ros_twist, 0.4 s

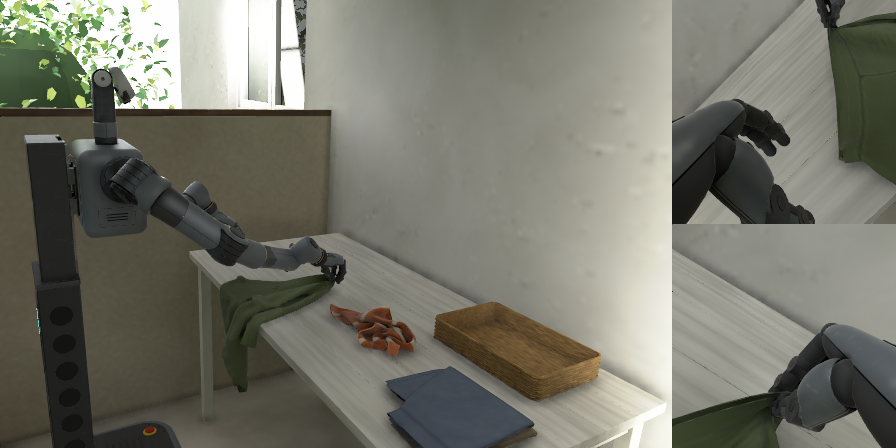R 754 -134 850, 28 23 -93, 95 8 31, 0, tips 15 38 124, 24 51 125, 6 53 125, -13 47 121. L 461 150 923, 0 0 -100, -98 18 0, 70, tips 17 -3 123, 27 -90 125, 6 -90 125, -16 -90 121. Base. Camera -187 -1690 1548, 50 82 -27, 86 -51 4

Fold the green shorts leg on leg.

right_twist: {linear: {x: 0.000, y: 0.000, z: 0.000}, angular: {x: 0.00, y: 0.00, z: 0.00}}
right_gripper: {position: 0.000}
right_thumb: {thumb_x: 0.000, thumb_y: 0.000, thumb_z: 0.000}
right_index: {index_x: 0.000, index_y: 0.000, index_z: 0.000}
right_middle: {middle_x: 0.000, middle_y: 0.000, middle_z: 0.000}
right_ring: {ring_x: 0.000, ring_y: 0.000, ring_z: 0.000}
left_twist: {linear: {x: 0.000, y: 0.000, z: 0.000}, angular: {x: 0.00, y: 0.00, z: 0.00}}
left_gripper: {position: 0.070}
left_thumb: {thumb_x: 0.000, thumb_y: 0.000, thumb_z: 0.000}
left_index: {index_x: 0.000, index_y: 0.000, index_z: 0.000}
left_middle: {middle_x: 0.000, middle_y: 0.000, middle_z: 0.000}
left_ring: {ring_x: 0.000, ring_y: 0.000, ring_z: 0.000}
cmd_vel: {linear: {x: 0.000, y: 0.000}, angular: {z: 0.000}}
